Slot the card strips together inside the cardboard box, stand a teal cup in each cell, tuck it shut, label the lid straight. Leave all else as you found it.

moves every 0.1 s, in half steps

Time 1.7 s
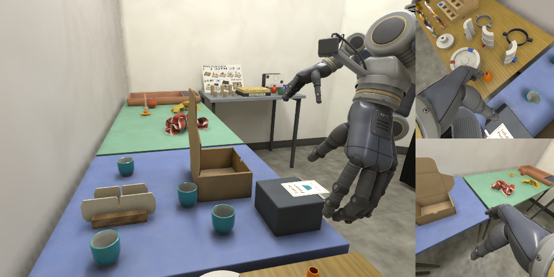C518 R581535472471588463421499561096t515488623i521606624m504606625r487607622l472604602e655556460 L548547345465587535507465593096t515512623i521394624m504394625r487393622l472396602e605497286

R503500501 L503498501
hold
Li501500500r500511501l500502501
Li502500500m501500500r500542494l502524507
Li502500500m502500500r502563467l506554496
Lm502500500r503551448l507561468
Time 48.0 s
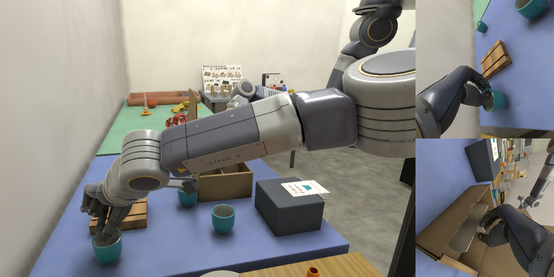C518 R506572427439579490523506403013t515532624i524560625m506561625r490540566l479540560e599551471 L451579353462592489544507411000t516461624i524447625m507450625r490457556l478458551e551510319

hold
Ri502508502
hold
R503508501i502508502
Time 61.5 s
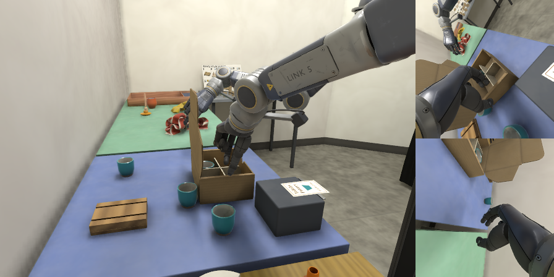C518 R481562498439579512476497403036t515521624i524572625m506572625r490540566l479540560e584537490 L515563393476597503500503400036t515479624i524428625m507428625r490459566l478461560e558484305

L516500398501500490500e586532440
L501502400503500489500e574530456
L484502402502498487500
L465504416500498488500
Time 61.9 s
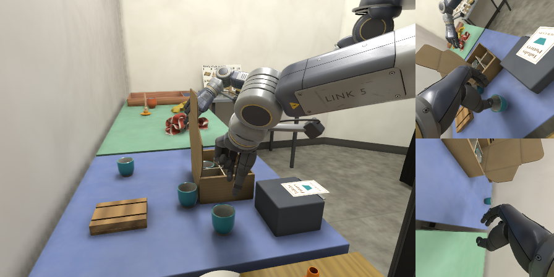C518 R481562498439578512476497403036t515521624i524572625m506572625r490540566l479540560e584537490 L514563371484599505501505400036t515479624i524428625m507428625r490459566l478461560e575490294

L447506434501500490500
L430506455501500490500e459516524
L419506476500498488500e434510538
L418508499500498488500e425514551
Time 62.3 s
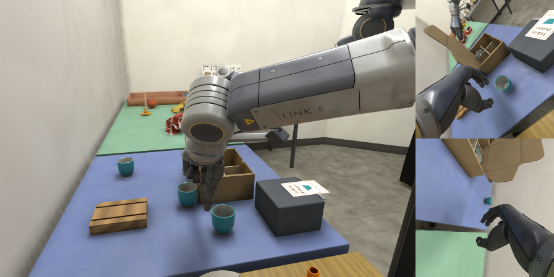C518 R481562498439579512476497403036t515521624i524572625m506572625r490540566l479540560e584537490 L499565363492600506502506400036t515479624i524428625m507428625r490459566l478461560e568495299

L423508520501498490500e423512559
L438508541502498492500e427506561
L457510558502498492500e438510560
L477512571500498493500
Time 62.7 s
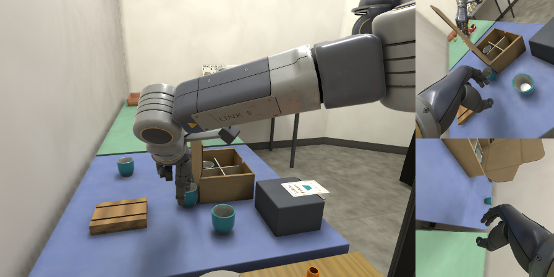C518 R481563498439579512476497403036t515521624i524572625m506572625r490540566l479540560e584537490 L487567373500600508504508400036t515479624i524428625m507428625r490459566l478461560e553497311

L493514578500498493500
L507516575500500496500
L512514565e481508530
L512508540500500500500e490504518
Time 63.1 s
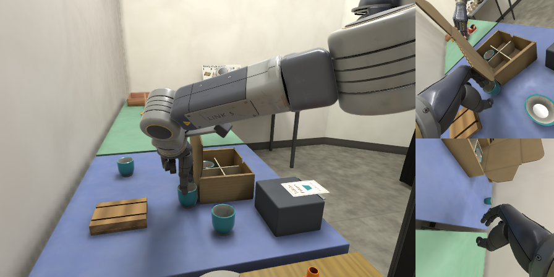C518 R481562498439579512476497403036t515521624i524572625m506572625r490540566l479540560e584537490 L487571388503600508504508400036t515479624i524428625m507427625r490459566l478461560e547499319

Le495500508
hold
hold
L502502499t500495500i499504500m500504500
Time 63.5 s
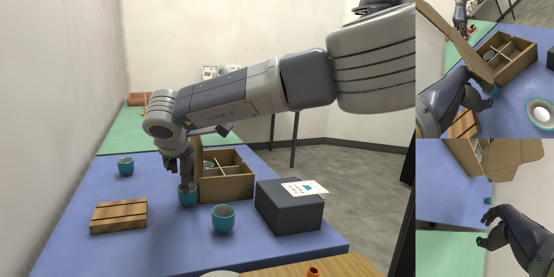C518 R481562498439579512476497403036t515521624i524572625m506572625r490540566l479540560e584537490 L488571388503600508504508400036t515479624i524428625m507428625r490459566l478461560e547499320

L503508501t500494500i499505500m500505500
L503516501i500505500
L501522502t500495500i500505500m500505500
L501524502t500496500i500505500m500505500
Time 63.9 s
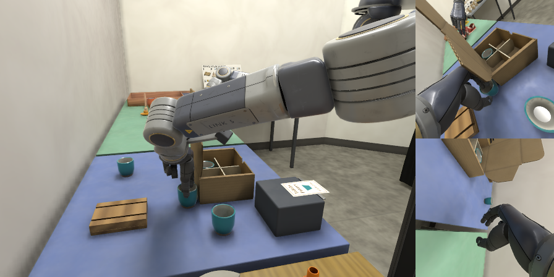C518 R481562498439579512476497403036t515521624i524572625m506572625r490540566l479540560e584537490 L488575388503600508504508400023t515472625i524435625m507434625r490459566l478461560e547502321

L503524501t500495500i500505500m500505500
L502518499t500496500i500505500m500505500
L502510499t500495500i500505500m500505500
L503504501t500495500i500505500m500505500
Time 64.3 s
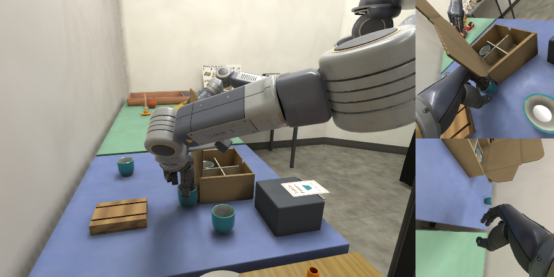C518 R481562498439579512476497403036t515521624i524572625m506572625r490540566l479540560e584537490 L488579388503600508504508400011t515466625i524441626m507440625r490459566l478461560e547504322

Lt500495500i500505500m500505500
Lt500495500i500506500m500505500
Lt500495500i500506500m500505500
L502496499t500499500i500502500m499501500
